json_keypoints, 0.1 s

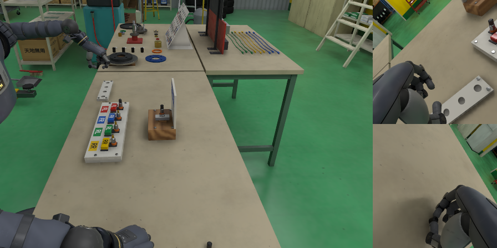R 470 -522 3, 5 3 -100, 77 64 6, 1, tips 18 34 106, 19 56 108, 7 44 69, -10 40 62, -21 40 55. L 401 419 123, 5 -1 -100, -96 26 -5, 14, tips 17 -27 106, 18 -67 108, 7 -44 74, -10 -40 66, -21 -39 60. Base. Camera 478 -925 621, 22 82 -52, 97 -24 3
{"right": {"points": [464.5, -525.8, 122.7, 462.1, -528.5, 2.3, 478.1, -515.2, 3.5], "thumb": [17.6, 33.9, 106.4], "index": [18.5, 56.0, 108.1], "middle": [6.5, 43.7, 69.4], "ring": [-9.7, 40.4, 61.5], "little": [-20.8, 40.1, 55.3]}, "left": {"points": [394.2, 419.7, 243.1, 384.5, 423.0, 122.3, 416.8, 414.2, 124.2], "thumb": [17.4, -26.9, 105.9], "index": [17.7, -67.0, 107.6], "middle": [6.7, -43.7, 73.6], "ring": [-10.1, -40.1, 66.0], "little": [-21.1, -39.4, 59.6]}, "base": [0.0, 0.0, 0.000]}

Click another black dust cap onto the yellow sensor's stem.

{"right": {"points": [465.1, -524.6, 135.6, 463.1, -527.0, 15.2, 478.5, -514.3, 16.3], "thumb": [19.7, 50.7, 97.1], "index": [22.3, 40.0, 97.8], "middle": [6.5, 43.7, 66.4], "ring": [-9.7, 40.4, 58.5], "little": [-20.8, 40.1, 53.3]}, "left": {"points": [394.2, 419.9, 243.0, 384.6, 423.1, 122.2, 416.9, 414.3, 124.1], "thumb": [17.1, -27.3, 105.9], "index": [17.0, -66.7, 107.8], "middle": [6.7, -43.8, 73.4], "little": [-20.8, -39.1, 59.7]}}
